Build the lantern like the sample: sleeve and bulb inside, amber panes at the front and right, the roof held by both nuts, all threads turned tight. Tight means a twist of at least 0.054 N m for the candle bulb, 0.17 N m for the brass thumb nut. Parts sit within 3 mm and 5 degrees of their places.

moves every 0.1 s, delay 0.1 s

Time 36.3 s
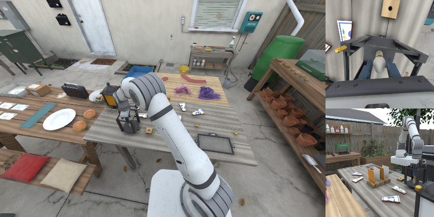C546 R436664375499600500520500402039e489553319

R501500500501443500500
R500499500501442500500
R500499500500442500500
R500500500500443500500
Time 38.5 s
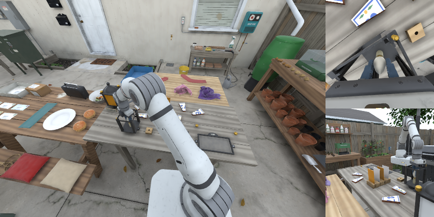C546 R436664375499600500575500433032e489553320

R500500500500557500500
R500500500500557500500
R500500500500557500500
R500500500500555500500
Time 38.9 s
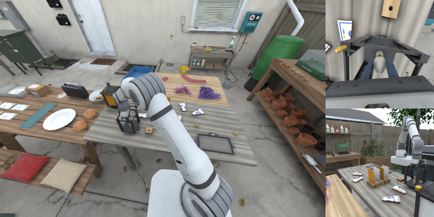C546 R436664375499600500501500400032e489553320

R500500500500542500500
R500500500500528500500
R500500500500521500500
R500500500500519500500
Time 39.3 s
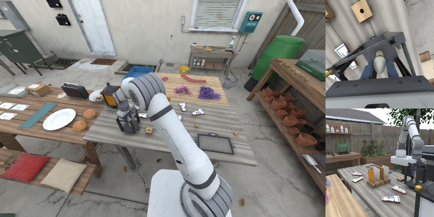C546 R436664375499600500451500413032e489553320

R500500500500518500500
R500500500500521500500
R500500500500534500500
R500500500500548500500
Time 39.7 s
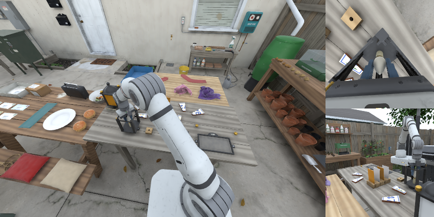C546 R436664375499600500428500430032e489553320

R500500500500556500500
R500500500500557500500
R500500500500557500500
R500500500500557500500
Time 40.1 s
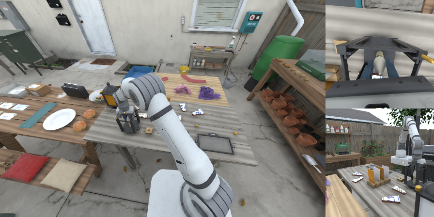C546 R436665375500600500400500508032e489553320

R500500500500558500500
R500500500500558500500
R500500500500557500500
R500500500500554500500
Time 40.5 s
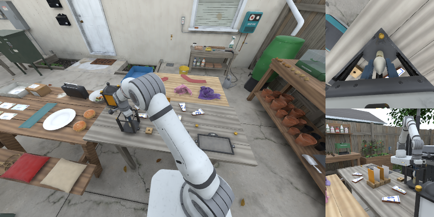C546 R436665375500600500439500579032e489553320

R500500500500542500500
R500500500500528500500
R500500500500521500500
R500500500500519500500
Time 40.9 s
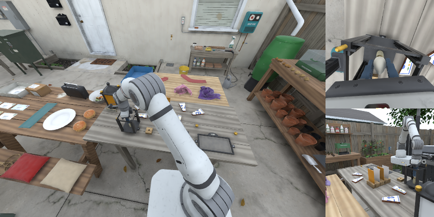C546 R436665375499600500486500599032e489553320

R500500500500519500500
R500500500500521500500
R500500500500534500500
R500500500500544500507
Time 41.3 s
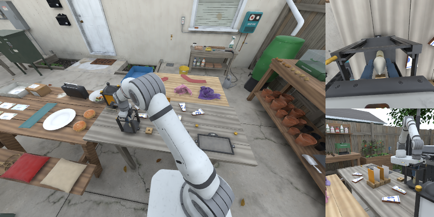C546 R436665375499600500521500598032e489553320

R500500500500534500500
R500500500500512500500
R500500500500482500500
R500500500500457500500
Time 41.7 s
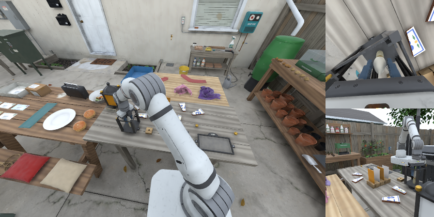C546 R436665376499600500553501585039e489553320

R501500499500445500500
R501500499500443500500
R500499500500443500500
R500499500500443500500
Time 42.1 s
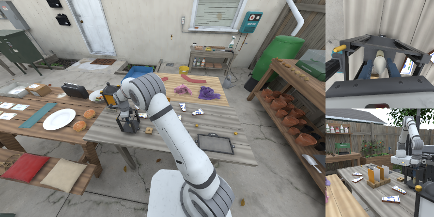C546 R436665375500600500478500598039e489553320

R500500500500442500500
R500500500500442500500
R500500500500443500500
R500500500500443500500
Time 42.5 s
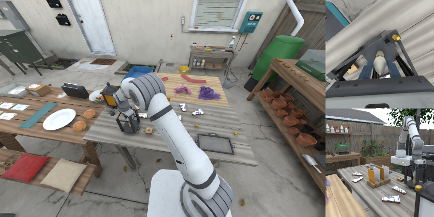C546 R436665375500600500413500549039e489553320

R500500500500443500500
R500500500500443500500
R500500500500443500500
R500500500500443500500
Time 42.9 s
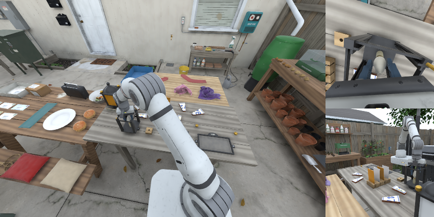C546 R436665376499600500402499480039e489553320

R500499500500443500500
R500499500500443500500
R500500500500443500500
R500500499500443500500
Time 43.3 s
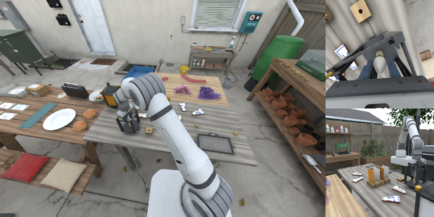C546 R436665376499600500458499409039e489553320

R500500499500443500500
R500500500501442500500
R500500500501442500500
R500499500500443500500
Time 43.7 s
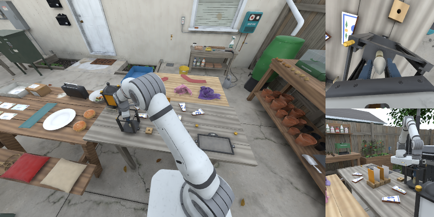C546 R436665375499600500529500404039e489553320

R500499500500443500500
R501500500500443500500
R501500500500443500500
R500500500500443500500
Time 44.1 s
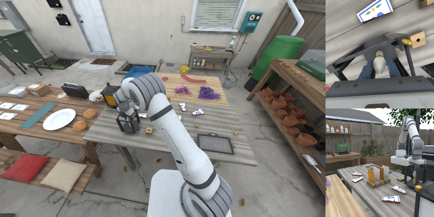C546 R436665375499600500590501457039e489553320

R500500500501443500500
R500500500501446500491
R500499499500464500500
R500500500500484500500
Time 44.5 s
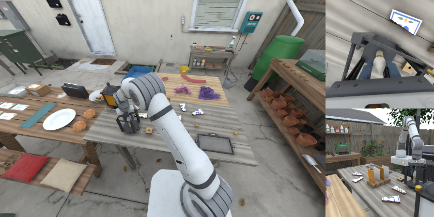C546 R436665376499600500590501543037e489553320

R500500500
R500500500500499500500
R500500500500500500497
hold
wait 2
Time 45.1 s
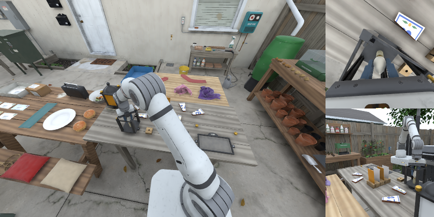C546 R436665375499600500587501549032e489553320

R500500500500523500500
R500500500500546500500
R500500500500557500500
R500500500500558500500
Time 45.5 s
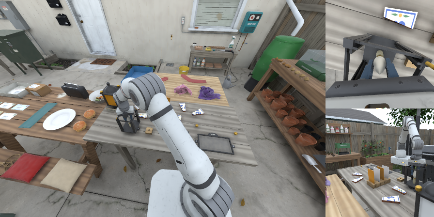C546 R436665375499600500600501509032e489553320

R500500500500558500500
R500500500500557500500
R501500500500557500500
R501500500500558500500
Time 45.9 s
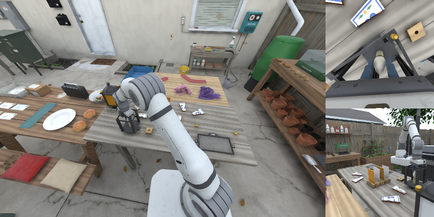C546 R436665375500600500574500432032e489553320

R501500500500558501500
R501500500500558501500
R501500500500557500500
R501500500500557500500
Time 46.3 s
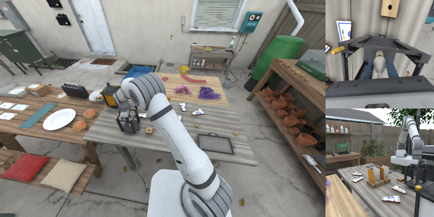C546 R436665375499600500499500400032e489553320

R501500500500558500500
R501500500499558500500
R501500499499557500500
R501500499500557500500
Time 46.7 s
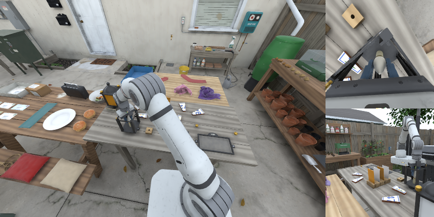C546 R436665376499600500425499434032e489553320

R501500499500558500500
R501500499500558500500
R500500499499558500500
R500500499499557500500
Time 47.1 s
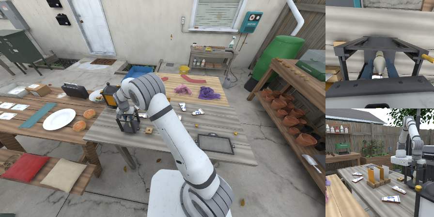C546 R436665376499600500401499511032e489553319

R500501499500557500500
R500501499500555500500
R500500499500544500500
R500500499500531500500
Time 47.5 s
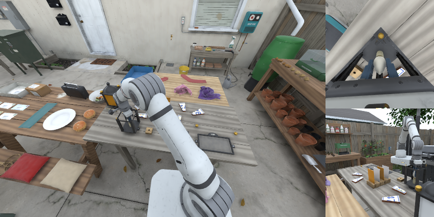C546 R436665376500600500439500579032e489553320

R500500499500524500500
R500500500500494500500
hold
hold
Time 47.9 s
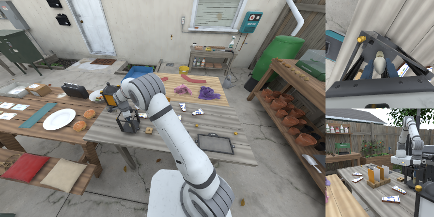C546 R436665375499600500448500586032e489553320

hold
hold
R501500500500509500500
R501500500500518500500
R501500500500523500500
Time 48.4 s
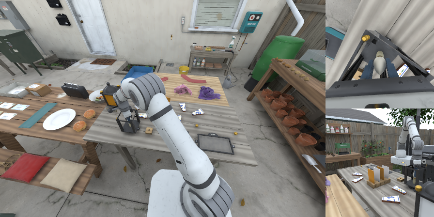C546 R436665375499600500451500587032e489553320

R501500500500523500500
R501500500500524500500
R500499500500523500510
R500499500500514500509
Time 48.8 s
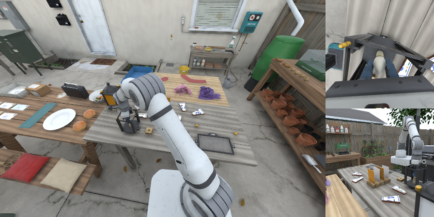C546 R436665375499600500481500598033e489553320

hold
hold
R500500500500501500500
hold
